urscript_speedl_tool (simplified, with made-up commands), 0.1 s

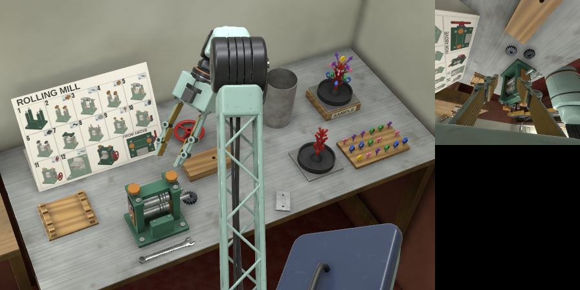R -75 1455 1274, -39 76 -52, 80 0 -60, 58. Base. Camera 1611, 3 74 67, 100 -4 0

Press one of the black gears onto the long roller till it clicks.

speedl(in_tool([0.186, 0.000, 0.127, -0.25, -0.22, -0.30]), a=5)
rq_move(171)
set_base([0.000, 0.000, 0.00])
